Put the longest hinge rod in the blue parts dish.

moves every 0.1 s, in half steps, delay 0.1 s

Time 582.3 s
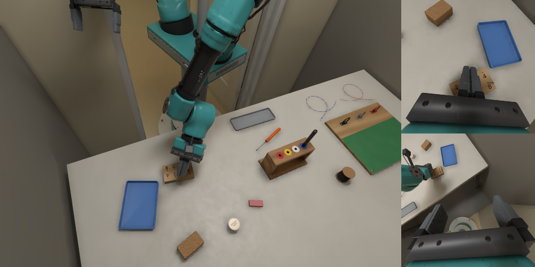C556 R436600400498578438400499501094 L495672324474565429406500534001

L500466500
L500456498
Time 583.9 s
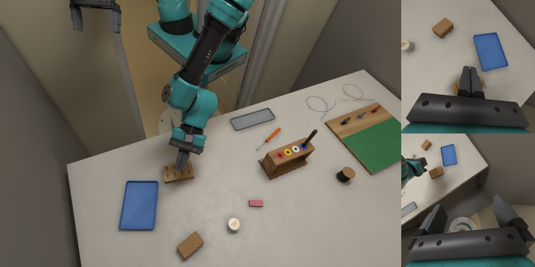C556 R436600400498578438400499501094 L494657323474565429406500534001

L427490442490498503500
L416498437490498503500
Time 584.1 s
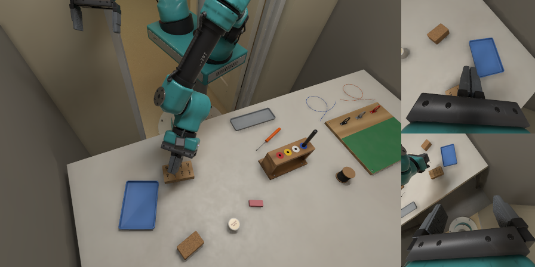C556 R436600400498578438400499501094 L488656318474564427406500534001

L418506439490498503500
L423518443488500503500
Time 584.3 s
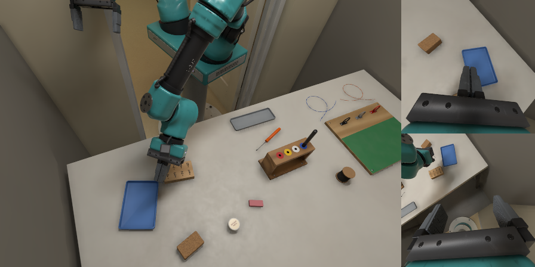C556 R436600400498578438400499501094 L479656311474561425406500533001

L436530449488500503500
L451542463493498505500
